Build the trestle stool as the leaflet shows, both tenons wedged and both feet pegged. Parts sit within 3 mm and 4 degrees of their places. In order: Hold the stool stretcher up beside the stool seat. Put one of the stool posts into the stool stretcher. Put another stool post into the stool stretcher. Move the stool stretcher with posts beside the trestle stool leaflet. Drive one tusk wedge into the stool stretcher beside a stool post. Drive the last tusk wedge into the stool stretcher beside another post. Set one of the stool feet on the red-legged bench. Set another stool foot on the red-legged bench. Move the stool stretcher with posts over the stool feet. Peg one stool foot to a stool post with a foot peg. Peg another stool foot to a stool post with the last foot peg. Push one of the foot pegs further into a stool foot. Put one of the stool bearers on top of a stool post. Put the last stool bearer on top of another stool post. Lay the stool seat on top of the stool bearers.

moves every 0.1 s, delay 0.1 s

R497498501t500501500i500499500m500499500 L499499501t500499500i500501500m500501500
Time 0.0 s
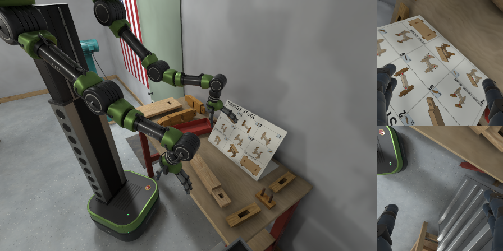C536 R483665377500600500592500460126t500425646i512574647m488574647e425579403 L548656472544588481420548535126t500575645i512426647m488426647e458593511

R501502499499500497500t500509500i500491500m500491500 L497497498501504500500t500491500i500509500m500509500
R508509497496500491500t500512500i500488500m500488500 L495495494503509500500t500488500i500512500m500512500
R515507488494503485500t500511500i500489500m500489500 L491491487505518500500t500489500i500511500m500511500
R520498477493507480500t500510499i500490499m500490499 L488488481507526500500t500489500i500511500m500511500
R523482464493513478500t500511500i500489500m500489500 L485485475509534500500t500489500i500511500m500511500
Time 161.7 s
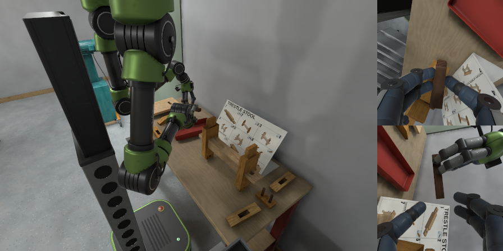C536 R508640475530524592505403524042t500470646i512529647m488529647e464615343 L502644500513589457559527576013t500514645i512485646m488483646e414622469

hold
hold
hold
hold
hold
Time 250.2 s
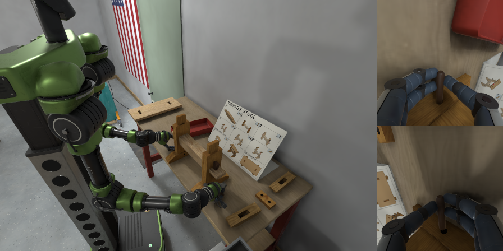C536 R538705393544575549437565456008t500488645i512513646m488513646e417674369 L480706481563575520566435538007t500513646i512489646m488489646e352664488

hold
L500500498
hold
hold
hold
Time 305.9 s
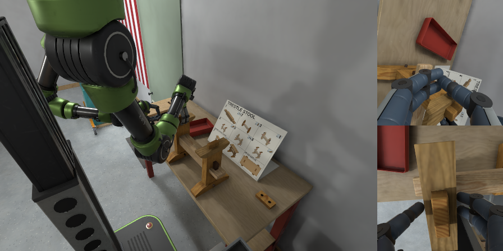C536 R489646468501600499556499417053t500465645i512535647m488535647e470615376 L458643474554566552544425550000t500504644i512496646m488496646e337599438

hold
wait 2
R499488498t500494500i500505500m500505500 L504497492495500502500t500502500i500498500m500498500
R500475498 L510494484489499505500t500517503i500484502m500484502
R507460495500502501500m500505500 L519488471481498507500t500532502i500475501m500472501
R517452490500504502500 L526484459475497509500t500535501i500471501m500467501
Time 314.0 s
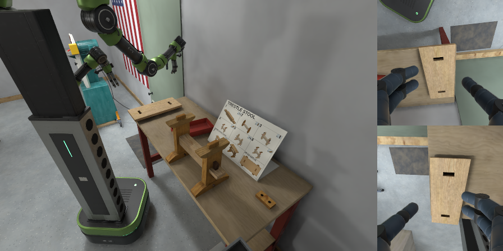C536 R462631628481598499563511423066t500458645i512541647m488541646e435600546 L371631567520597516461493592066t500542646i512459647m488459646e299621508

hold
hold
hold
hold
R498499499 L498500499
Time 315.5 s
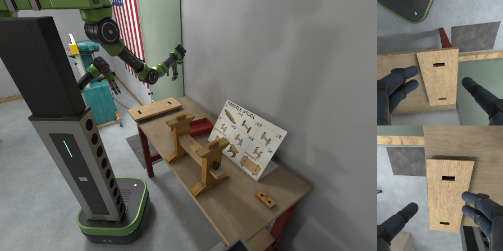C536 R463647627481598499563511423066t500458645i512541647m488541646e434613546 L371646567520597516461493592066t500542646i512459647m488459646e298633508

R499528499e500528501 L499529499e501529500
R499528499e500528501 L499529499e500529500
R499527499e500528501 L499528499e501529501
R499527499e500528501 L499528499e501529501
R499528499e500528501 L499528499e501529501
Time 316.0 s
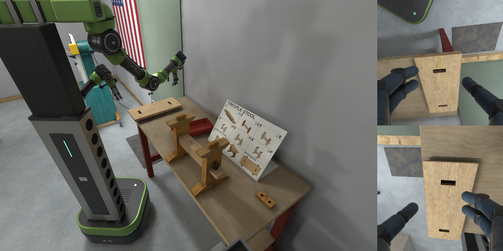C536 R463659627481598499563511423066t500458645i512541647m488541646e435626546 L371659566520597516461493592066t500542646i512459647m488459646e298647508

R499528499e500528501 L499529499e500529500
R499528499e500528501 L499528499e500529500
R499527499e500528501 L499528499e501529500
R499527499e500528501 L499528499e501529501
R499527499e500528501 L499528499e501529501
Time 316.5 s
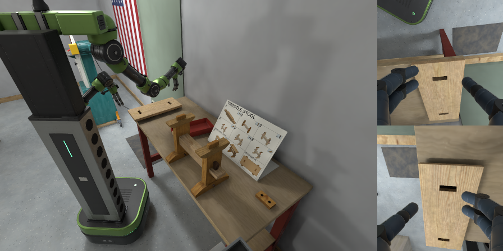C536 R463671627481598499563511423066t500458645i512541647m488541646e435638546 L371670566520597516461493592066t500542646i512459647m488459646e298658508

R499527499e500528501 L499528499e501529501
R499527499e500528501 L499528499e501529501
R499526499e500528501 L499526499e501529501
R499522499e501527501 L499522499e503528502
R499516499e501522502 L499516499e503523502
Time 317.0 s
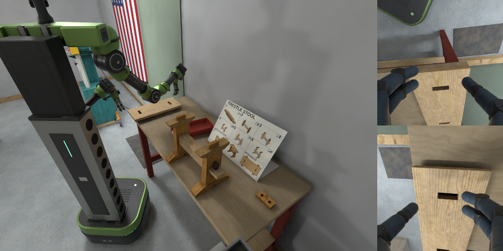C536 R463681627481598499563512423066t500458645i512541647m488541646e435649546 L371681566520597516461493592066t500542646i512459647m488459646e299670508

hold
L499504499
hold
hold
R505505501498500499500 L503510502498499500500
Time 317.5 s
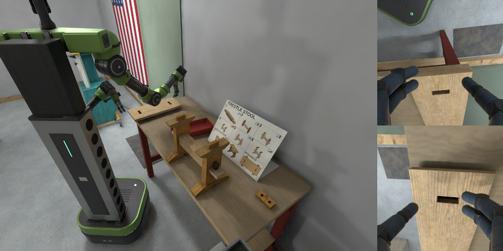C536 R463684627481598499563512423066t500458645i512541647m488541646e435652546 L371683566520596516461493592066t500542646i512459647m488459646e299673508

R513510504496500499500 L508519504496497501500
R522516508494500499500 L512525506494496501500
R528519511492500498500 L512525506494496501500
R527518511493500498500 L509518504
R522514508494500498500 L504510502
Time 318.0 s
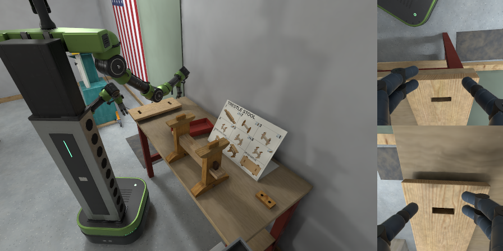C536 R470689630482598492563505423066t500458645i512541647m488541646e439647550 L375691568518598511458497591066t500542646i512459647m488459646e302673510

R513508504 L501504500499499500500
hold
R502501500499500499500 L499500499
hold
hold
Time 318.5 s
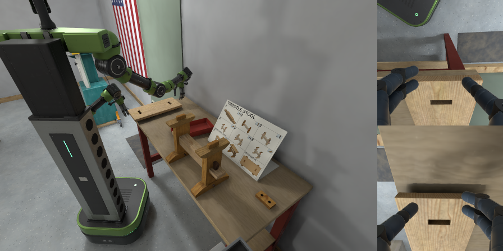C536 R475692631483598488563501423066t500458645i512541647m488541646e443641555 L376692568518598510457499590066t500542646i512459647m488459646e303673510

R499499499
R499500499 L499501499
R501508500 L500508500
R503517502 L501517501
R504524503501500500500 L503525502
R504526503 L504529503
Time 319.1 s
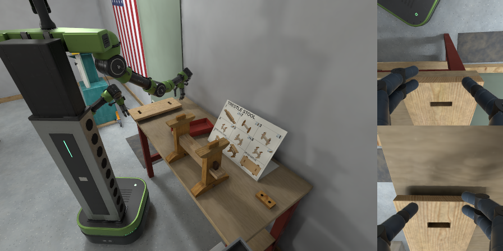C536 R475694632483598487563501423066t500458645i512541647m488541646e443639556 L376694569518598510457499590066t500542646i512459647m488459646e303673510

R502524501 L505527503
R501520500 L505521503
R499513499 L503513501
hold
hold
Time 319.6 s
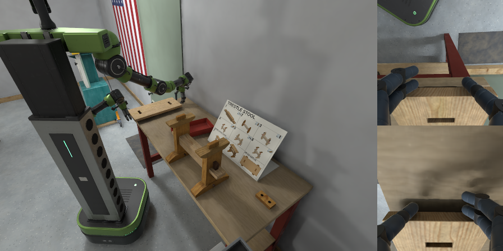C536 R477704633483598488563502423066t500458645i512541647m488541646e445637557 L378704570518598510457499590066t500542646i512459647m488459646e302673510

hold
hold
R496499497 L503499502
R493499494 L506499504500501500500
R491500493 L508499506
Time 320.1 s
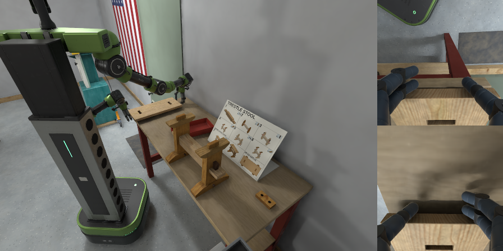C536 R476704632483598488563502423066t500458645i512541647m488541646e444638557 L379705571518598510457499590066t500542646i512459647m488459646e303673510

R491499492500501499500 L508499506
R493499494
R494499495499500500500t500500501
R494500496 Lm500500501
Rm500499500
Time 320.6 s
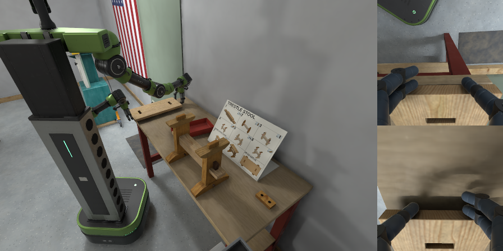C536 R475704631485598489563501422066t500459646i512541647m488542647e442641555 L380705572517598509457499590066t500542645i512459647m488459647e304672511

hold
Rm500498500
R494500496 L504498502
R494494496 L504492502
R494487496t500498500 L504485501
R495477494499501501500m500497500 L505474501m500501500
R499469488499502501500 L505465500501502498500t500502500
R511468468499507501500 L507464496502507498500m500502500
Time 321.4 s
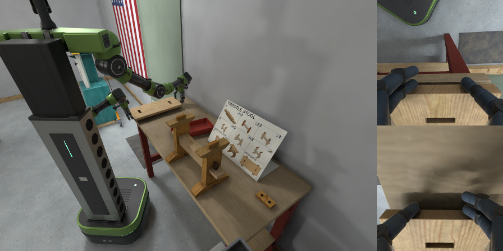C536 R475700631485598489563501422066t500459646i512541647m488542647e442642554 L380701572517598509457499590066t500541646i512459647m488458647e306672512

R524471446499512501500 L510467492502513498500t500502500
R537475426499518501500m500497500 L515472490501518499500t500502500
R544478415499521502500 L520474492501521499500t500502500m500502500
R548480410498523502500t500498500m500496500 L526476497501523498500
R550481410498524502500 L531477502501524498500t500502500
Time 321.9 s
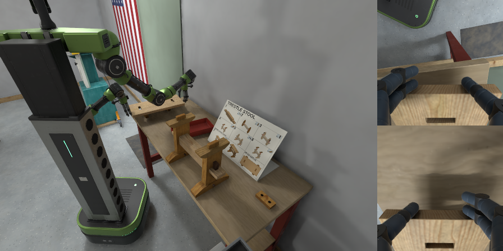C536 R486690612483598492550502413066t500458646i512541647m488542647e443651541 L383691569518598506472499596066t500542646i512459647m488459647e307672512

R550482413498525502500 L536479508501525498500
R549484416499525501500 L542480513501525498500
R549485419499525501500t500498499 L549481518501526498500
R549486422499525501500 L555481521501526498500
R549487426499525502500m500496499 L561482523501525497500
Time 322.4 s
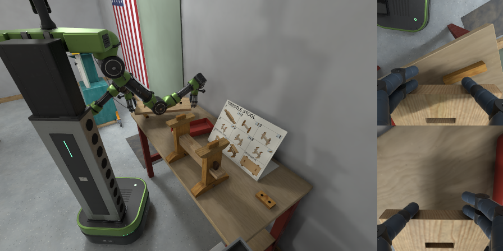C536 R509683576481598499516502401066t500458645i512541647m488542647e449656521 L397684572519598499508499600066t500542645i512459647m488459647e319668519

R547488430499524502500t500497500 L565483523500524497500
R543490437500522502500 L566485521500522497500m500502499
R538491445500520501500m500496500 L563486518500520497500
R530492457500516501500 L554488514500516497500t500503500
R521493467500512501500 L544490510500513497500
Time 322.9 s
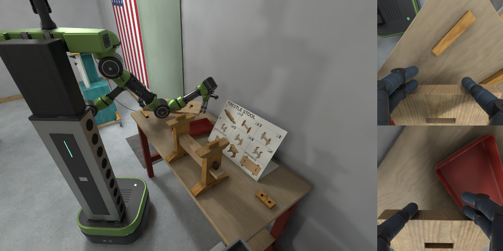C536 R528679550481598504485501401067t500457645i512541647m488540646e457653511 L420680580518598493538500593066t500542645i512459647m488459646e335658529

R511495480500508501500t500499501 L530492505t500502500
hold
R498498496t500500501
Rm500498500
Lm500501500
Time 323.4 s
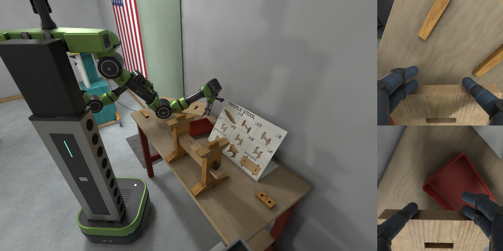C536 R533678543481598506476501403067t500457646i512541647m488540646e458652508 L428679583517598491546500589066t500542645i512459647m488459646e339654532

hold
Rt500500499 Lm500501501
R494496501 L505493496
R494491501e500493501 L504488496e504490500
R494484501m500498500e500485501 L504481496e503483500
R494477501e500477501 L505474496e503475500
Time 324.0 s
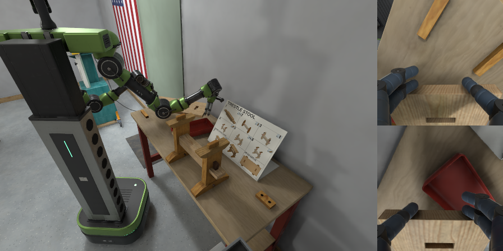C536 R533677543481598506476501403066t500458645i512541647m488541647e458651508 L429677583518598491546500589066t500542645i512459647m488459647e339652532

R494471501e500473501 L505469496e504471500
R494466501e501471501 L505463496e505468501
R494465501e502470501 L505462496e505468501
R494467501e501470501 L505463496e505468500
R494469501e500471501 L504466496t500501500e504469500
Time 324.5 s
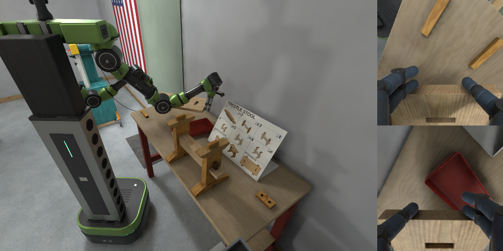C536 R533667543482598506476501403066t500458645i512541647m488541647e459642508 L429667583518598491546500589066t500542645i512459647m488459647e340644532

R494469501t500500501e500471501 L504467496e504469500
R494469501e500471501 L504467496m500501499e504469500
R494470501e500471501 L504468496e504469500
R494470501e500471501 L505467496e504469500
R494471500e500471501 L505469496e504469499
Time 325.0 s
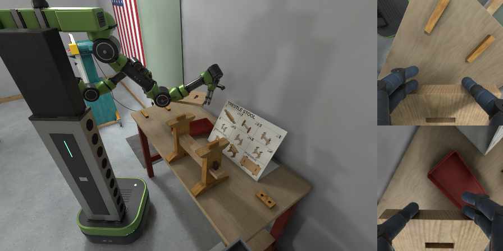C536 R533655543481598506476501403066t500458646i512541647m488541647e459631508 L428656583518598491546500589066t500542645i512459647m488459646e340632532

R494471501m500497500e500471501 L505468495e504469499
R494470501e500471501 L504468495t500502500m500502500e504469499
R494470501e500471501 L504467495e504469500
R494471501t500500499e500471501 L504468496e504469500
R494470501e500471501 L504468496m500502501e504469500
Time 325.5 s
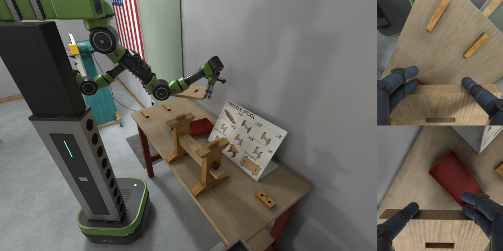C536 R533644543481598506476501403066t500458646i512541647m488541647e459619508 L429644583518598491546500589066t500542645i512459647m488459646e340621532

R494470501e500471501 L504468496e504469500
R494470501t500499500e500471501 L504468496e504469500
R494470500e500471501 L504468496e504469500
R494472500m500496500e500471501 L504469496e504469500
R494475500e499472501 L504472495e503470499
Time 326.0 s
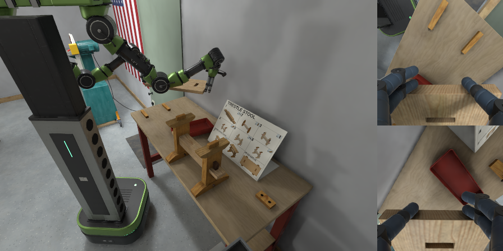C536 R533631543481598506476501403066t500458645i512541647m488541647e459606508 L429632583518598491546500589066t500542645i512459647m488459647e340608532

R494481501e499477501 L504478495t500503500e502474499
R494488501 L504485495
hold
L505494496m500502499
hold
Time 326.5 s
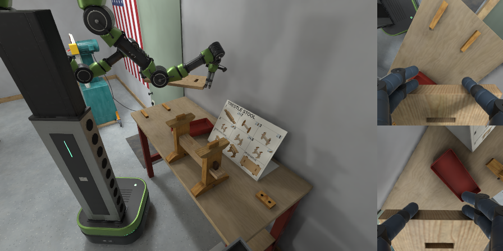C536 R533626543481598506476501403066t500458645i512541647m488541647e458600508 L428627583518598491546500589066t500542645i512459647m488459647e339602532

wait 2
Rm500497499
hold
Lt500501500 B500500499
Lm500501500 B500500497
Rm500497500 B500500494
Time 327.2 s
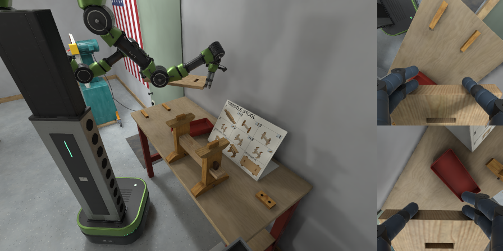C536 R533626543482598506476501403066t500458645i512541647m488541646e458600508 L429626582518598491546500589066t500543645i512459647m488459646e340602532

B500500492
R494498500 B500500490
B500500487
Rt500501500 Lm500501501 B500500485
B500499485
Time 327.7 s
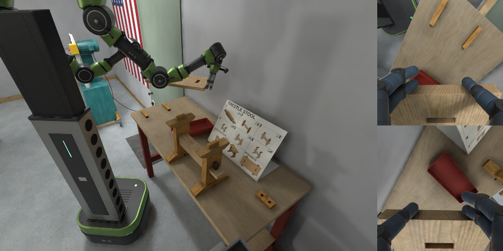C536 R535626535482598506472501404066t500458645i512541647m488541646e459600503 L433626579517598491550500587066t500542645i512459647m488459646e342602532

B499499484
Rm500496500 B499500483
B500500483
Rt500499500 Lm500502500 B500500484
B500500485
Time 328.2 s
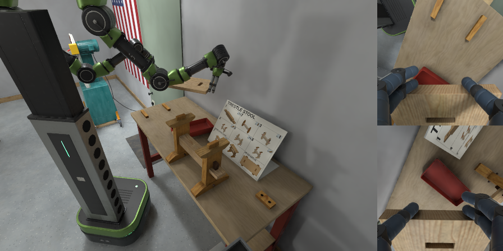C536 R538626524482598508467501406066t500458645i512541647m488542646e461600497 L438626574517598489554500584066t500542645i512459647m488459647e344602532

Lt500502501 B500500487
B500499488
B500500490
Lt500502500m500502499 B500500493
L503495495500500498500 B500500495
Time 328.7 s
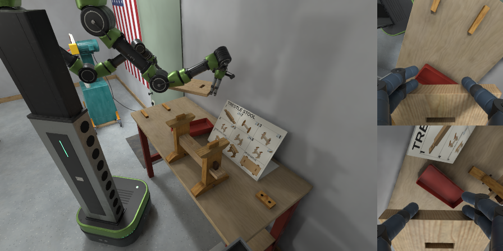C536 R541626514482598508462501408066t500458645i512541647m488541647e461600491 L443626569516598489559500581066t500542646i512459647m488459647e347602531

hold
B500500498
B500500497
L504496495t500502499 B500500494
B500500492
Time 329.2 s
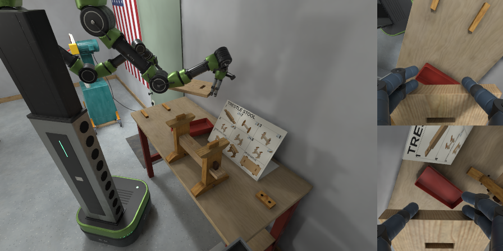C536 R541626512483598508461501408066t500458645i512541647m488541647e462600489 L444626568516598489560499580066t500542646i512459647m488459646e348602531

B500500489
B500500487
Rm500496500 Lt500501500 B499499485
Lm500501500 B499499485
B500500484
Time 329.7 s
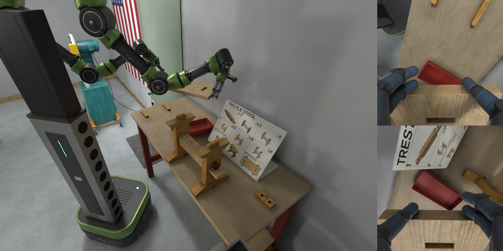C536 R542626502483598509457501410066t500458645i512541647m488541647e462600483 L448626562516598488563499577066t500542645i512459647m488459646e351602531

B500500483
B500500483
Rt500500501 B500500484
B500500485
Lm500501501 B500499487
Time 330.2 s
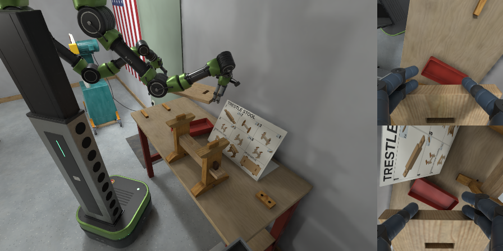C536 R543626491484598510452501412066t500458646i512541647m488541647e462600477 L453626556515598487568499574066t500542645i512459647m488459646e353602530

Rm500496500 B500499489
B500500490
Rt500500499 B500500492
Lm500502500 B500500496
B500500499
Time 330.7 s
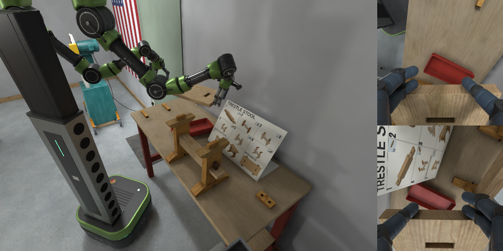C536 R544626483484598511448501415066t500458646i512541647m488541647e462600472 L456626552514598486571500571066t500542645i512459647m488459647e355602530

B500500498
B500500496
B500500494
Lt500502501 B499500491
B499500489
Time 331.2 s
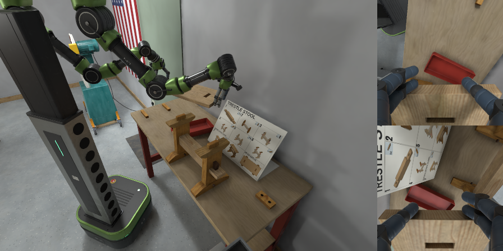C536 R544626480484598511447501415066t500458645i512541647m488541647e462600470 L457626550514598486571499570066t500542645i512459647m488459647e356602530

B500500487
Lm500502499 B500500485
B500500484
B500499484
B500499484
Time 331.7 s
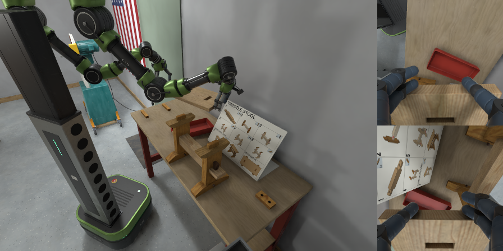C536 R543626470485598512443501418066t500458645i512541647m488541647e461600464 L460626544514598486575499566066t500542646i512459647m488459647e358602529

Rm500496499 Lt500501499 B500500483
B500500484
B500500485
B499500487
B499500489
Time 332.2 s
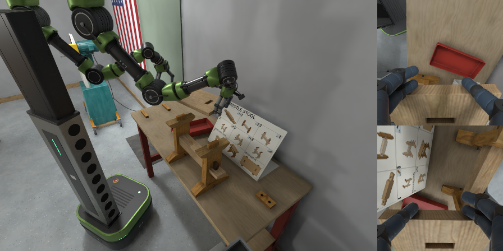C536 R542626457485598513437501422066t500458645i512541647m488541646e460600456 L464626536513598485579499561066t500542645i512459647m488459646e362602527

Lm500502500 B500500491
Rm500496500 B500500493
B500500495
hold
Rt500500501 B500500498
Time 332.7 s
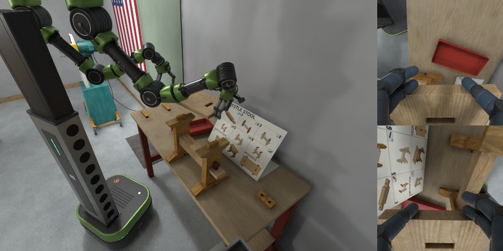C536 R542626451486598513435501424066t500458645i512541647m488541646e459600453 L466626533512598485581499559066t500542645i512459647m488459646e363602527

Lt500502500m500502501 B500500497
B500499494
B500499491
B500500488
Lm500502500 B500500487
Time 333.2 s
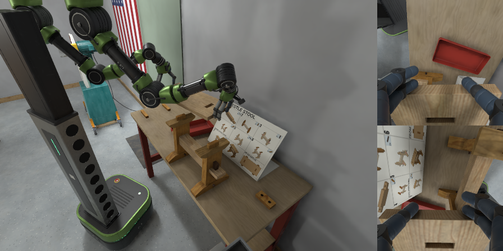C536 R541626447486598514434501425066t500458646i512541647m488541647e459600450 L467626530512598484582500557066t500542645i512459647m488459647e365602526

Rt500500499 B500500485
B500500484
B500500483
Lt500502501 B500499484
B499500484
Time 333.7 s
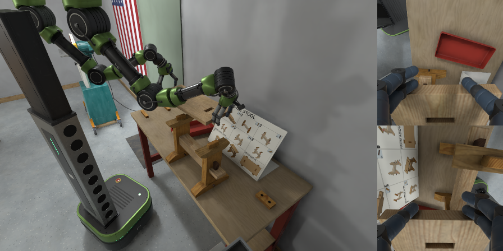C536 R539626436487598514430501429066t500458645i512541647m488541647e457600444 L469626524511598484585499553066t500542645i512459647m488459647e367602525

B499500484
Lm500502499 B500500485
B500499487
B500500489
B500500491
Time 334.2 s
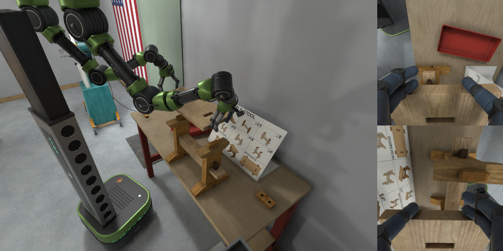C536 R536626425488598515426501433066t500458645i512541647m488541646e455600438 L472626516510598483588499548066t500542646i512459647m488459647e369602524

Lt500501500m500501500 B500500494
Lt500501499 B500500497
B500500498
B500500495
B500500491
